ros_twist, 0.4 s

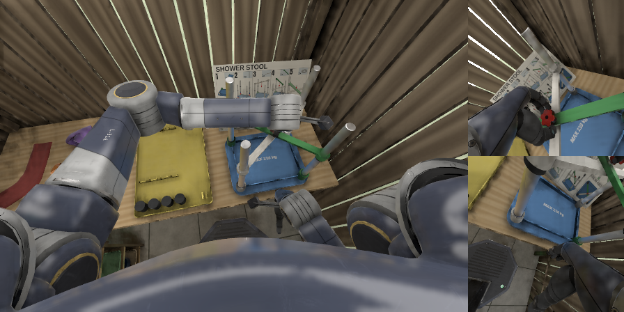R 167 -170 926, -40 2 -92, 88 -26 -39, 96, tips 15 -12 123, 21 106 124, 4 106 125, -13 107 122, -28 104 102. L 422 -186 1068, 0 1 -100, -94 33 0, 30, tips 16 -23 124, 24 -70 125, 6 -67 125, -10 -40 63, -21 -40 57. Base. Head -6 64. Camera 93 -9 1565, 44 -5 -90, -11 -99 0

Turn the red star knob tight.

right_twist: {linear: {x: 0.000, y: 0.001, z: 0.000}, angular: {x: 0.00, y: 0.00, z: 0.00}}
right_gripper: {position: 0.096}
right_thumb: {thumb_x: 0.000, thumb_y: 0.000, thumb_z: 0.000}
right_index: {index_x: 0.000, index_y: 0.000, index_z: 0.000}
right_middle: {middle_x: 0.000, middle_y: 0.000, middle_z: 0.000}
right_ring: {ring_x: 0.000, ring_y: 0.000, ring_z: 0.000}
right_little: {little_x: 0.000, little_y: 0.000, little_z: 0.000}
left_twist: {linear: {x: -0.004, y: 0.001, z: 0.000}, angular: {x: -0.01, y: 0.02, z: -1.77}}
left_gripper: {position: 0.014}
left_thumb: {thumb_x: -0.002, thumb_y: -0.015, thumb_z: -0.003}
left_index: {index_x: -0.002, index_y: 0.007, index_z: -0.002}
left_middle: {middle_x: 0.000, middle_y: 0.010, middle_z: -0.002}
left_ring: {ring_x: 0.000, ring_y: -0.001, ring_z: -0.011}
left_little: {little_x: -0.001, little_y: 0.000, little_z: -0.004}
cmd_vel: {linear: {x: 0.000, y: 0.000}, angular: {z: 0.000}}
head: {pan: 0.00, tilt: 0.00}
